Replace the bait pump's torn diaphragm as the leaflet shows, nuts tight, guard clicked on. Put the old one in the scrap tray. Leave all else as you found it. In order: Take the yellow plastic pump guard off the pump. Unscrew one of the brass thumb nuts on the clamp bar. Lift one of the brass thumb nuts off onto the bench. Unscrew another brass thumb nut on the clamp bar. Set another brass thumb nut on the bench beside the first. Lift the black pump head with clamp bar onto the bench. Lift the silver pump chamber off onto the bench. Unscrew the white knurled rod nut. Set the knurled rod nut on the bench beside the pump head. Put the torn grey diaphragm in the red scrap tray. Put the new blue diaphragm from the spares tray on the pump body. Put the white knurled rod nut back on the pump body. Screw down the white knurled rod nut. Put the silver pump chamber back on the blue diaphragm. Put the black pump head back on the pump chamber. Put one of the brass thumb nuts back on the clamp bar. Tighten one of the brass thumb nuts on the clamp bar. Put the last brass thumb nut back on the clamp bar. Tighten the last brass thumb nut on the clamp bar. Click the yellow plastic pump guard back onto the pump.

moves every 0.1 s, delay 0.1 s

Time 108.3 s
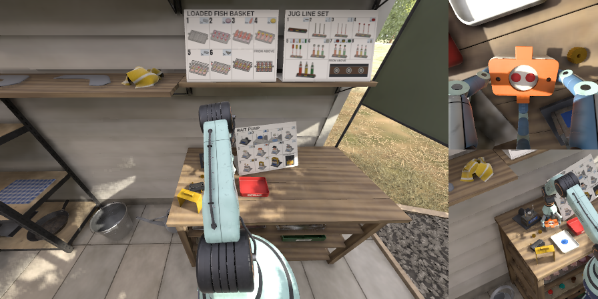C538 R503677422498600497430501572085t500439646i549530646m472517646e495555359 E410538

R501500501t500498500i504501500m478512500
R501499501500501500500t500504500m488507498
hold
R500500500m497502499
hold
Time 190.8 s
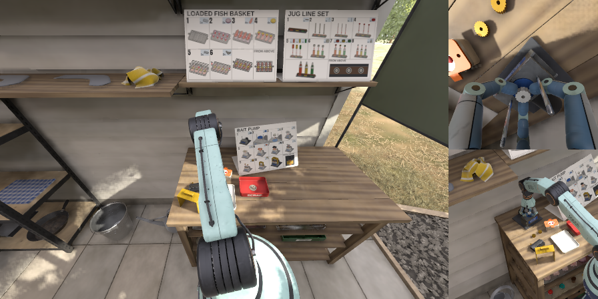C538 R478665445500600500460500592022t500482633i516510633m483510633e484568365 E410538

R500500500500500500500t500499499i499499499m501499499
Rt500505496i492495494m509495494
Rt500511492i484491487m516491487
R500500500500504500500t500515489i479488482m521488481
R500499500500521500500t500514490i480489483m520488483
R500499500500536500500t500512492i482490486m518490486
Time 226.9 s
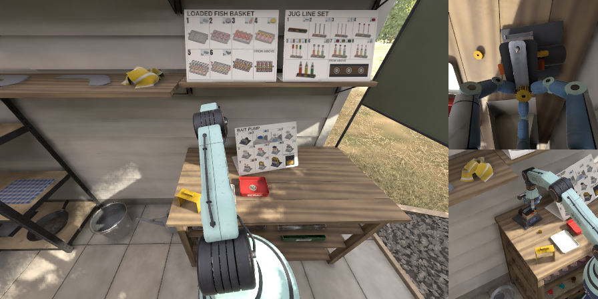C538 R486651447500600500533500594029t500477633i519511633m481512633e489563363 E410538

R500500500500445500500
R500500500500445500500
R500500500500447500500
R500500500500446500500
R500500500500446500500
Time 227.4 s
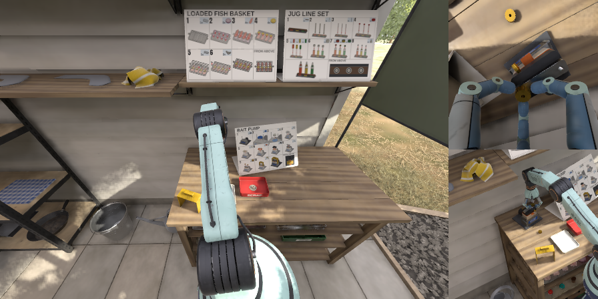C538 R486651447500600500435500576029t500477633i519511633m481512633e489563363 E410538

R500500500500446500500
R500500500500445500500
R500500500500445500500
R500500500500445500500t500506500i496498500m505497500
R500500500500445501500
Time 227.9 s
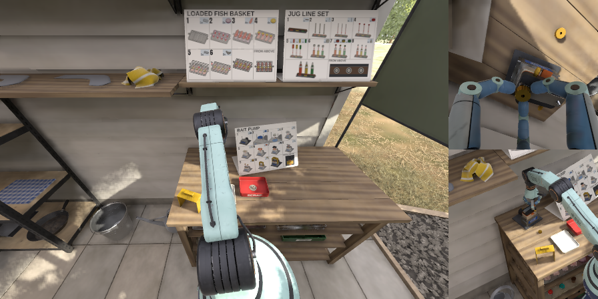C538 R486651447500600500401500484029t500477633i519511633m481512633e489563363 E410538

R500500499500449501500i495498500
R500500499500467500500t500499500i495497500m505497500
Rt500501499i498499499m503498498
Rt500504497i496497496m507497495
Rt500507496i493496494m509496493
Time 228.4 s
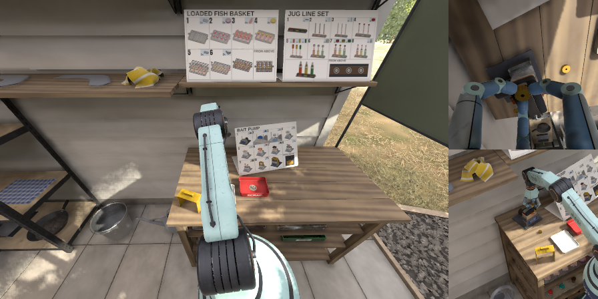C538 R486651447500600500435500424021t500480633i515509633m484508634e489563363 E410538

R500500500500504500500m509497494
R500500500500523500500i494496496m508497495
R500499500500543500500t500504498i495497497m506498496
R500499500500552500500m506496496
R500499500500555500500t500505497i493497496m507496495
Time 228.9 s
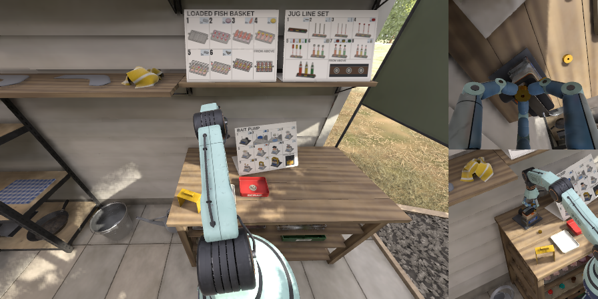C538 R486651447500600500413500450019t500482632i515508632m485509632e489563363 E410538

R500499499500554500500t500506497i492496495m508495495
R500500499500555499500
R500499499500555499500m509495494
R500499499500556500500
R500499499500556500500
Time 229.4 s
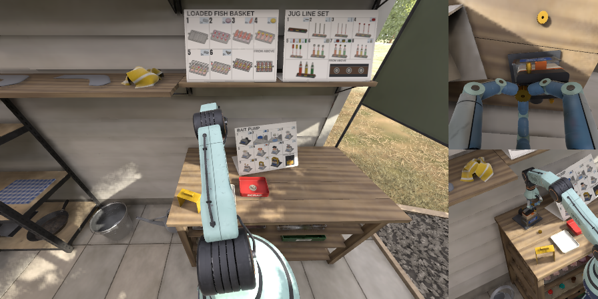C538 R486651447500600500412500548019t500482632i515508632m485509632e489563363 E410538

R500499499500554500500
R500499499500554500500
R500499499500554500500
R499499499500554500500
R499499499500555500500
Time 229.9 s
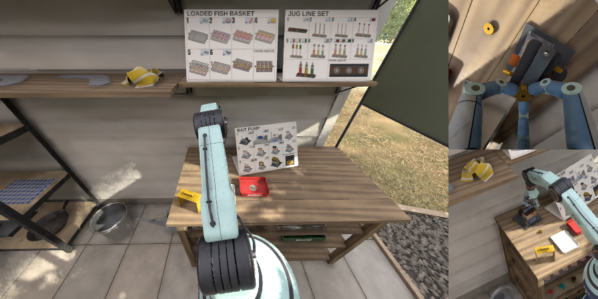C538 R486651447500600500496500600019t500482632i515509632m485509632e489563363 E410538

R499499499500555500500
R500499499500555500500
R500499500500555500500
R499499500500554500500
R499499500500555499500
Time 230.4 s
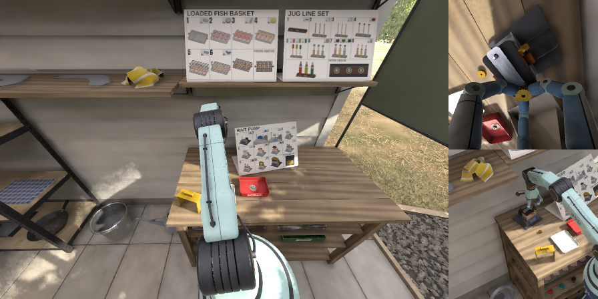C538 R486651447500600500584500555019t500482632i516509632m486509632e489563363 E410538

R499499500500555499500
R499499500500554500500m508493495
R500499500500555500500
R500499500500555500500
R499499500500554499500t500504497i493497496m506495495
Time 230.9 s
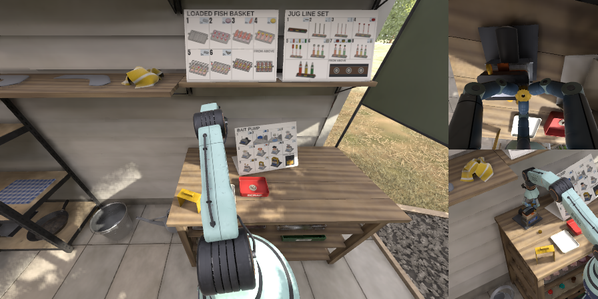C538 R486651447500600500590500456019t500482632i516509632m485509633e489563363 E410538

R499499500500555499500t500501499i498499499m502499499
R500499500500547500500t500499500i501500500m499501500
R500499500500508500500t500497500i503502500m497502500
R500500500500468500500t500496500i503502500m496502500
R500500500500449500500
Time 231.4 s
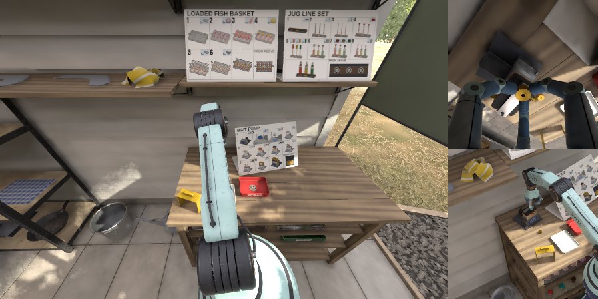C538 R486651447500600500537500407023t500480633i517509633m484510633e489563363 E410538

R500500500500445500500m497501500
R500500500500445500500
R500500500500445500500
R500500500500445501500i500501500
R500500500500446501500
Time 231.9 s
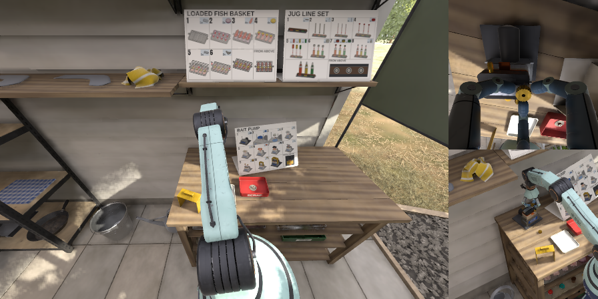C538 R486651447500600500598500481029t500477633i520511633m480512633e489563363 E410538

R500500500500446500500
R500500500500446500500
R500500500500445500500
R500500500500446500500
R500500500500446500500
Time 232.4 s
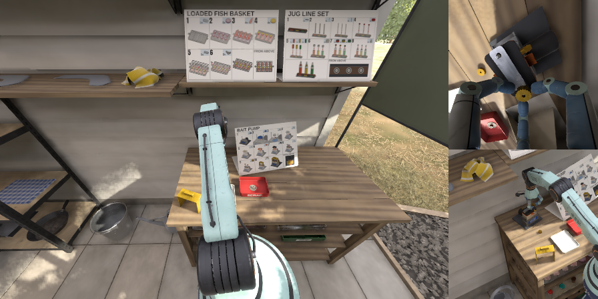C538 R486651447500600500567500574029t500477633i520512633m480512633e489563363 E410538

R500500500500445501500
R500500500500446501500
R500500500500445500500
R500500500500445500500
R500500500500445500500
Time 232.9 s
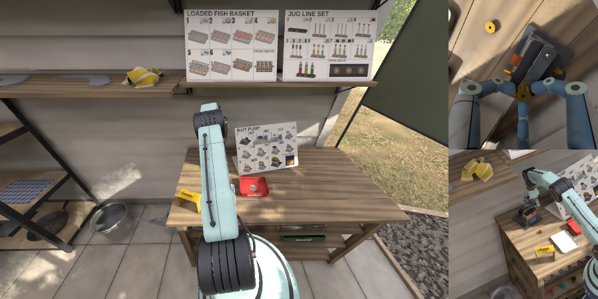C538 R486651447500600500472500596029t500477633i520512633m480512633e489563363 E410538

R500500500500445500500
R500500500500445500500
R500500500500445500500
R500500499500445500500
R500500499500446500500
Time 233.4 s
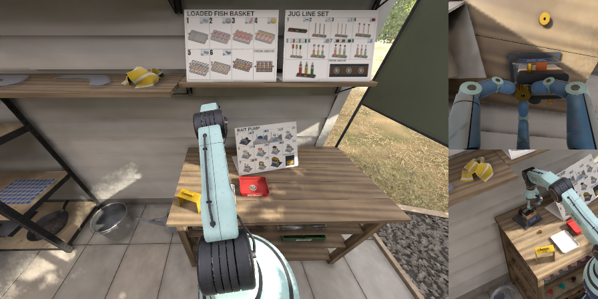C538 R486651447500600500403500524029t500477633i520512633m480512633e489563363 E410538

R500500500500445500500t500505500i496497500m505497500
R500500500500445500500
R500500500500449501500t500505500i496497500
R500500500500469501500t500499500i495497500m505497500
Ri499500500m502499499
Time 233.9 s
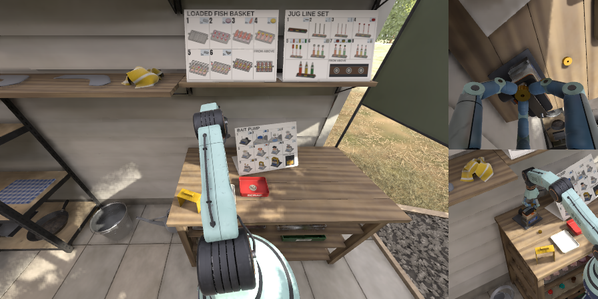C538 R486651447500600500427500431022t500481633i516509633m483509633e489563363 E410538

R500500500500498500500t500502498i496498497m505498496
Rt500506497i493496495m508497494
Rt500507496i491495493m510496493
R500500500
hold
R500499500500513500500t500503499i495496497m506497497
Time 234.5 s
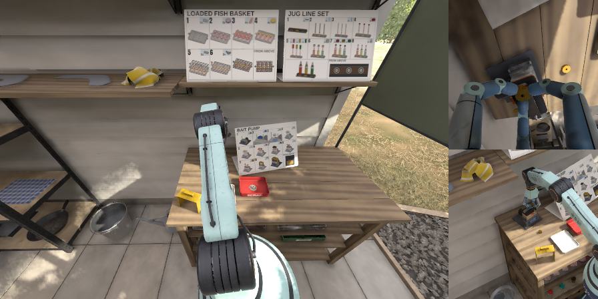C538 R486651447500600500435499424019t500482632i515509632m485508632e489563363 E410538

R500499500500534499500
R500499500500549499500
R500500500500555500500t500504498i493497496m507496496
R500500500500555500500i492496495m508496495
R500500499500555500500t500505497
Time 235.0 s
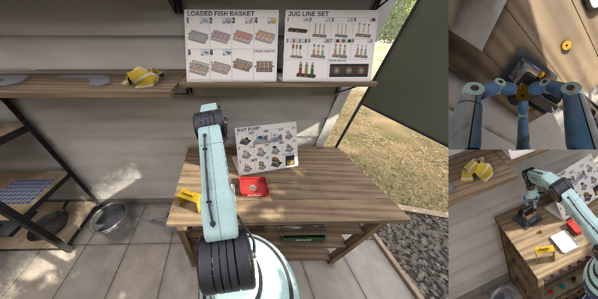C538 R486651447500600500402500478019t500481632i516508632m485508633e489563363 E410538

R500500499500556500500i491495494m509495494
R500500499500555500500
R500499499500555500500
R500499499500555500500
R500499499500555500500
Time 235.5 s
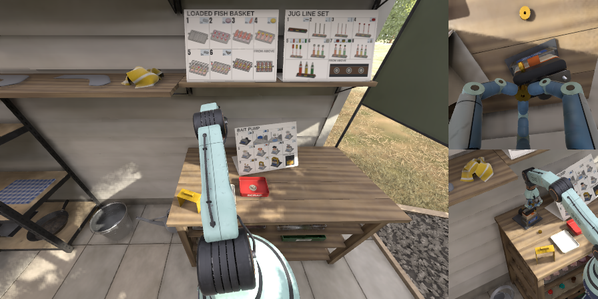C538 R486651447500600500431500572019t500482632i515508632m485509632e489563363 E410538

R500499499500554500500
R500499499500555500500
R500499499500555500500
R499499499500555500500
R499499499500555500500
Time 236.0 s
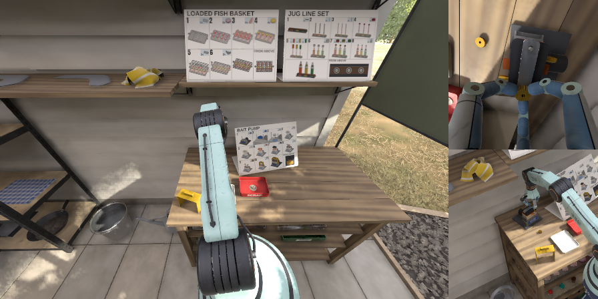C538 R486651447500600500527500596019t500482632i515508632m485509632e489563363 E410538

R499499499500554500500
R499499499500553500500
R499499499500555500500
R499499499500556500500
R499499499500555500500
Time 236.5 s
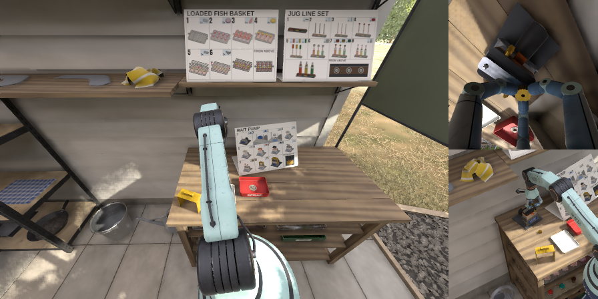C538 R486651447500600500596500527019t500482632i516508632m485509632e489563363 E410538

R499499500500554500500
R499499500500554500500
R499499500500554499500
R499499500500556499500t500502498i495498497m504497497
R499499500500555500500t500501500i499500500m501500500
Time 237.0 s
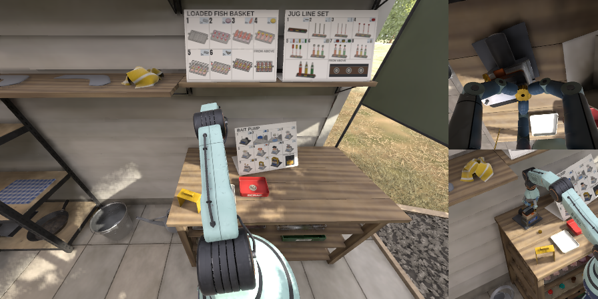C538 R486651447500600500573500431019t500482632i516508632m486509632e489563363 E410538

Rt500498500i502501500m498501500
R500499500500486500500t500496500i503502500m496502500
R500500500500456500500
R500500500500446500500t500498500
R500500500500445500500i501501500m498501500
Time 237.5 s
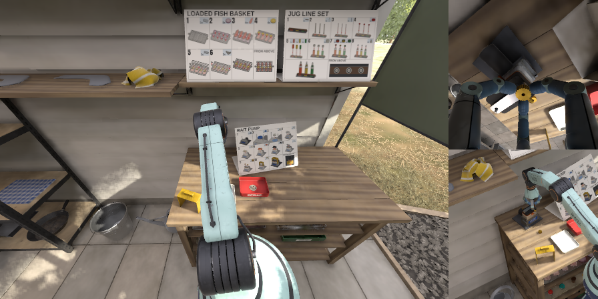C538 R486651447500600500560500420026t500478632i519510632m483510633e489563363 E410538

R500500500500446500500
R500500500500445500500i500501500
R500501500500445500500i500501500
R500500500500446501500
R500500500500446501500
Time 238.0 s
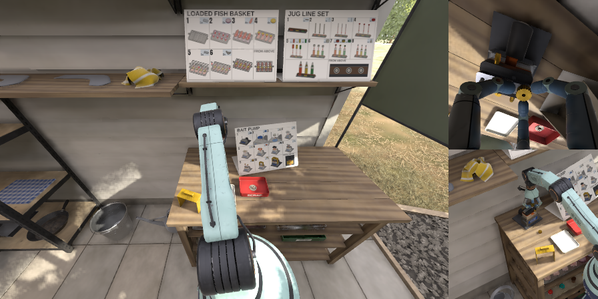C538 R486651447500600500599500511028t500477632i519511633m481511633e489563363 E410538

R501500500500446500500
R500500500500445500500
R500500500500445500500
R500500500500445500500
R500500500500444500500
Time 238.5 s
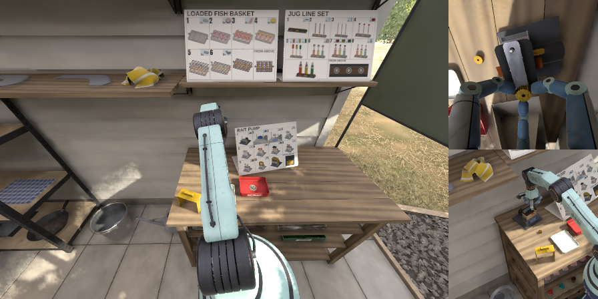C538 R486651447500600500543500590029t500477632i519511633m481511633e489563363 E410538

R500500500500444501500
R500500500500445501500
R500500500500446500500
R500500500500446500500
R500500500500445500500
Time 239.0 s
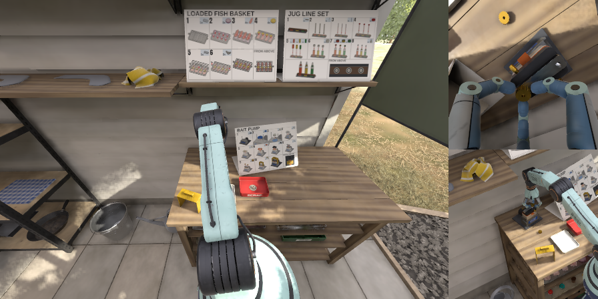C538 R486651447500600500444500583029t500477632i519511633m481511633e489563363 E410538

R500500500500446500500
R500500500500444500500
R500500500500446500500
R500500500500445500500
R500500500500446500500t500505500i496497500m504497500
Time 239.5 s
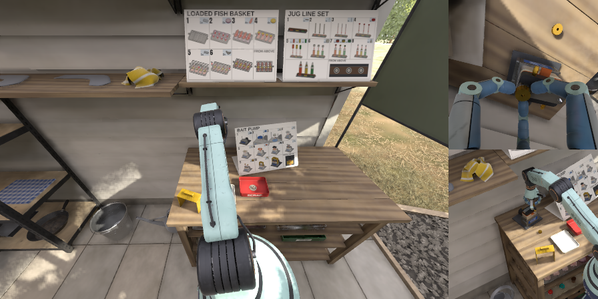C538 R486651447500600500400500494029t500477632i519511633m481511633e489563363 E410538

R500500500500445501500
R500500500500458501500i496498500m504497500
R500500500501480500500t500499500i495498500m505498500
Rt500500499i498499498m503499498
Rt500503498i495496496m506498496
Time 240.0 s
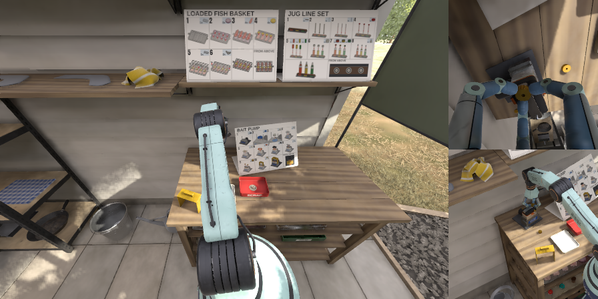C538 R486651447500600500435500424021t500480633i516509633m484508633e489563363 E410538

Rt500507496i492495493m509496493
R500500500500512500500t500509495i489494492m512495492
R500499500500534500500i489493492
R500499500500550500500
R500499499500555500500
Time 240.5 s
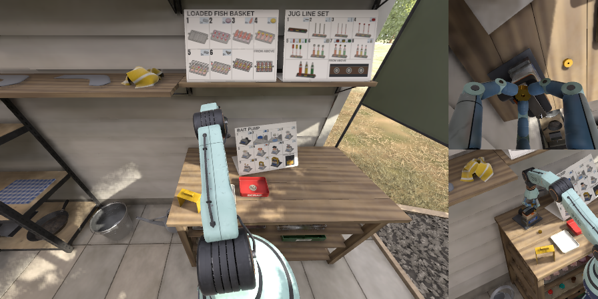C538 R486651447500600500419500442019t500482632i516508632m485508632e489563363 E410538

R500499499500556500500i488494493m511494493
R500499499499556500500
R500499499499556500500
R500499499500555500500
R500499499500556500500
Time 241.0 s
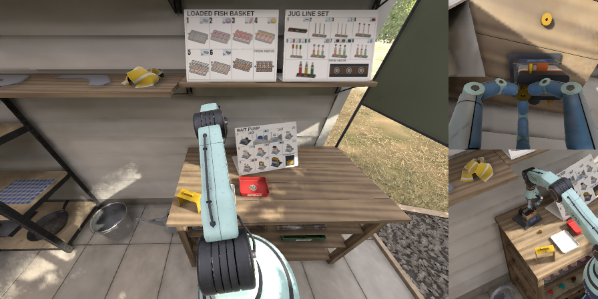C538 R486651447500600500408500540018t500482632i515508632m485508632e489563363 E410538

R500499499500556500500
R500499499500556500500
R500499499500555500500
R500499499500556500500
R499499499499556500500
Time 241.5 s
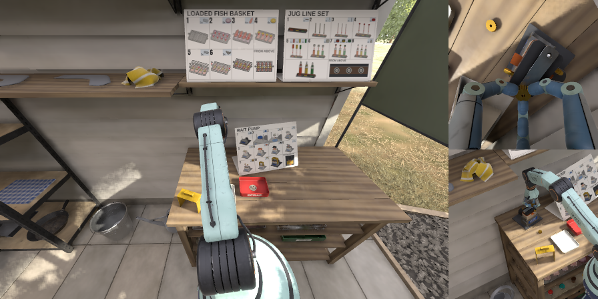C538 R486651447500600500489500599018t500483632i515508632m485508632e489563363 E410538

R499499499499556500500
R500499499500555500500
R499499499500555499500
R499499499500556500500
R499499499500555500500
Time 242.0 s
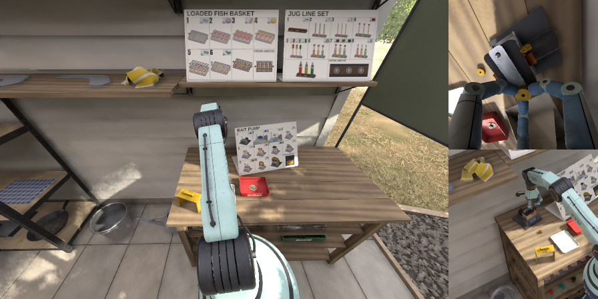C538 R486651447500600500581500559018t500483632i515508632m485509632e489563363 E410538

R499499499500556500500
R499499500500544500500
R499499500500521500500
hold
R499499500500501500500
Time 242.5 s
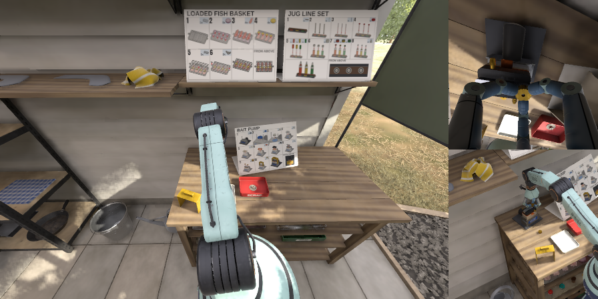C538 R486651447500600500599500483018t500483632i516508632m485509632e489563363 E410538

hold
hold
R500499500500521500500
R500499500500543500500
R499499500500552500500t500505497i489495493m509494493
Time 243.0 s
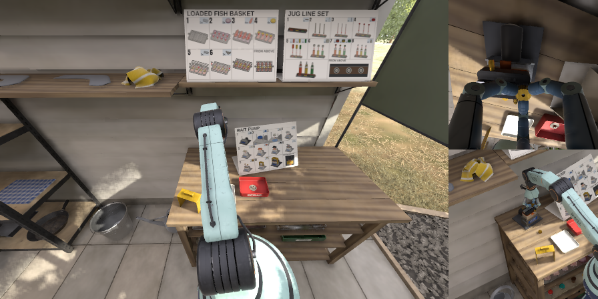C538 R486651447500600500595500470018t500483632i516508632m485509632e489563363 E410538

R499499500500548500500t500504497i490496494m508494494
R500499500500531500500
Rt500506497i489496493
R500499500500502500500t500507496i488495492m510493492
Ri487495492
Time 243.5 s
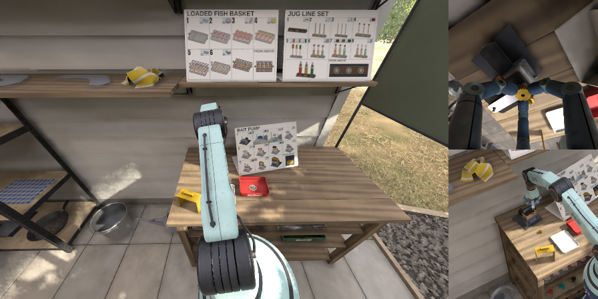C538 R486651447500600500557500418019t500482632i516508632m485508632e489563363 E410538

hold
Ri487495491
hold
hold
R500498500
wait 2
Rt500504498i493497496m505496496
Rt500499500i499500500m501500500
Rt500498500i502501500m498501500
Rt500496500i503502500m497502500
Rm497501499
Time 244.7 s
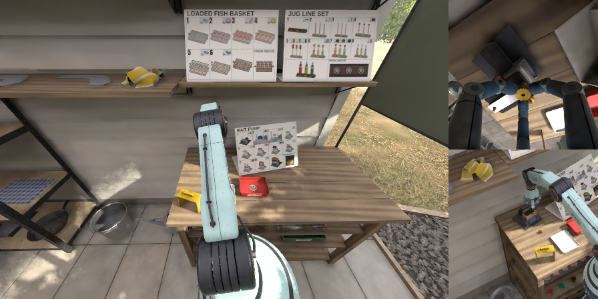C538 R486651447500600500557500418021t500481632i517508633m484509633e489563363 E410538

hold
Ri501501500m498501500
Ri501501500
R500501500500489500500
R500501500500469500500i500501500
R500500500500456500500i500501500
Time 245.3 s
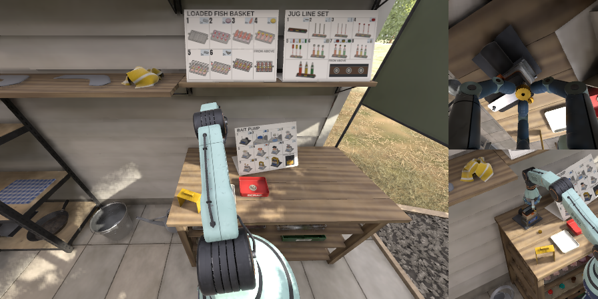C538 R486651447500600500562500422028t500478632i520510633m481511632e489563363 E410538

R500500500500452500500
R500500500500451500500
R500500500500450500500
R500500500500450500500
R500500500500451500500
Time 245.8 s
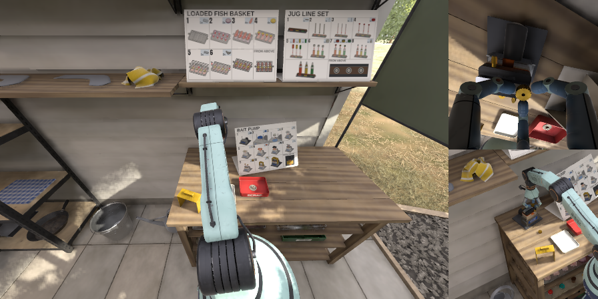C538 R486651447500600500600500499028t500478632i520511633m481511632e489563363 E410538

R500500499500463500500
R500500499500481500500
hold
hold
Rt500505500i496497500m504498500
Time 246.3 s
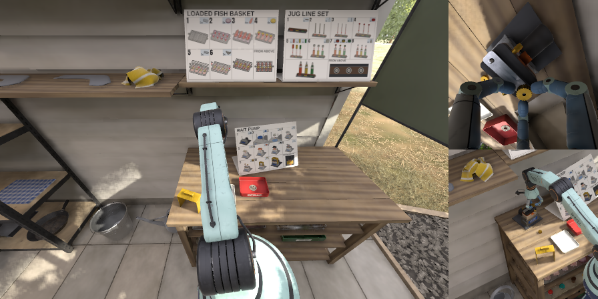C538 R486651447500600500587500550028t500478632i520511633m481511632e489563363 E410538

hold
Ri496497500m504498500
Rt500503500i500500499m504498500
R500500500t500499500i498499499m501500500
Rt500502498i493497496m505497497
Rt500505496i489494494m508495494
hold
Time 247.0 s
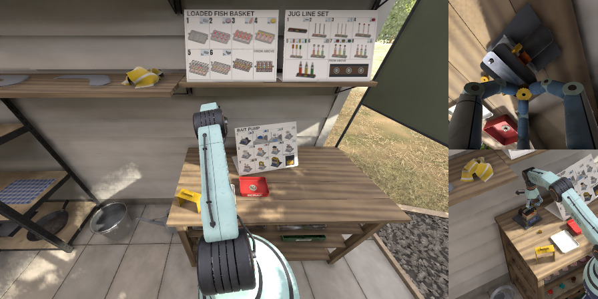C538 R486651447500600500587500550020t500482632i516509633m485509632e489563363 E410538

Ri491495495
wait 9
R499499500500512500500
R499499500500533500500
R500499500500547500500
R500500500500552500500t500505497i490495494m508494494
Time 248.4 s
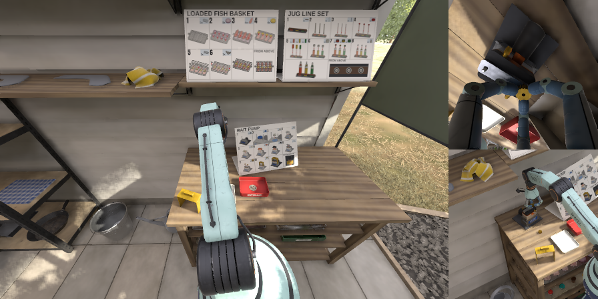C538 R486651447500600500598500520019t500482631i516508632m486510632e489563363 E410538

R500500500500540500500i491497495m506494495
R500499500500521500500t500504498m506493495
Rt500505497i490498494m506492494
Rt500506497i488498494m507491494
Rt500507496i487497492m509490492
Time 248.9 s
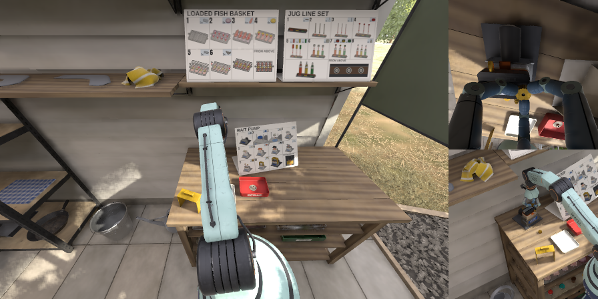C538 R486651447500600500596500474019t500482631i517506632m486510632e489563363 E410538

R500499500500512500500i486497492
R500499500500533500500
R500499500500547500500i486498492m509490492
R500499500500551500500t500506497i488499494m507491494
R500499500500541500500t500505497i489500494m506491494
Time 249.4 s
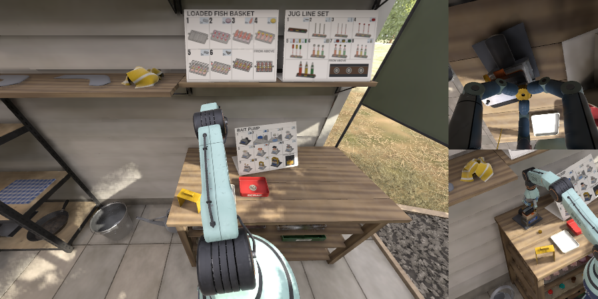C538 R486651447500600500572500430019t500482631i517506632m486510632e489563363 E410538

R500499500499521500500t500506497i488500494m507490494
Rt500507496i486499492m508489492
R500500499500501500500
Ri485499492m509488492
Ri485500492m508488492
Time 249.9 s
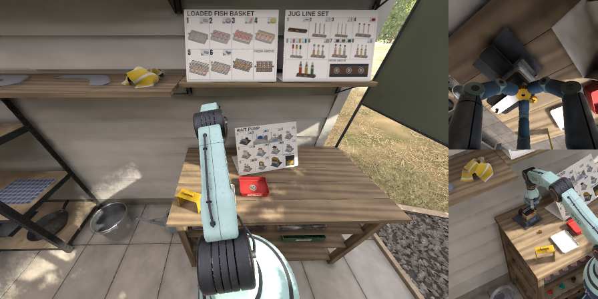C538 R486651447500600500550500413019t500482631i517506632m486510632e489563363 E410538

Rt500504498i493499496m505494496
Rt500501500i500499500m501500500
Rt500498500i502501500m498501500
Rt500496500i503503500m496502500
R500500500
hold
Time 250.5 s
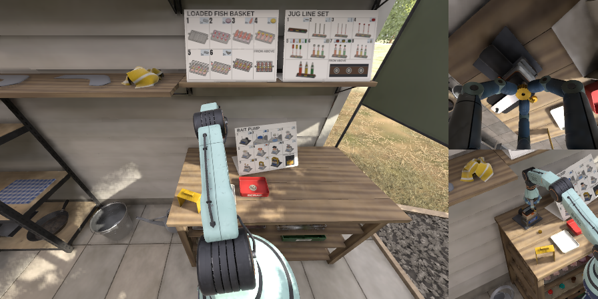C538 R486651447500600500550500413023t500480632i519506633m484511632e489563363 E410538

Ri501502500
Ri500502500m498500500
R500500500500488500500i500503500
R500500500500467500500t500499501m499500501
R500500500500453500500m499500501
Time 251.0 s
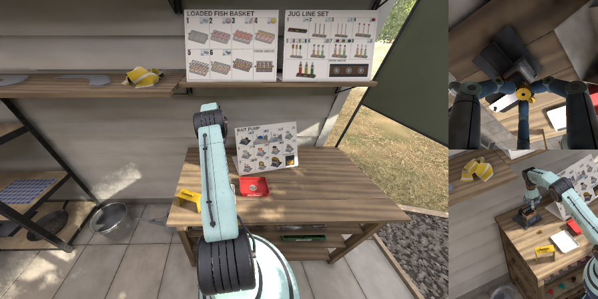C538 R486651447500600500561500421028t500478632i520510632m481512632e489563363 E410538

R500500500500449500500i500501500
R500500500500449500500
R500500500500448500500
R500500500500447501500
R500500500500447501500
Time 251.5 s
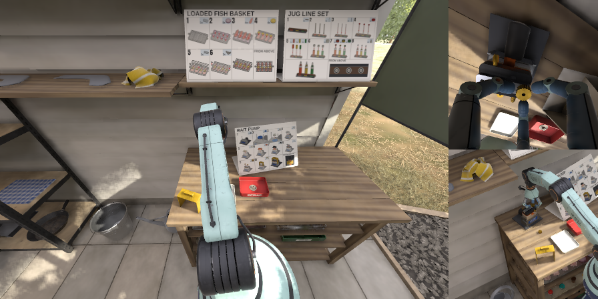C538 R486651447500600500600500505030t500477633i520512632m480512633e489563363 E410538

R500500500500460500500
R500500500500481500500
hold
R500500500500500500500
Rt500505500i496498500m504497500
R500500500
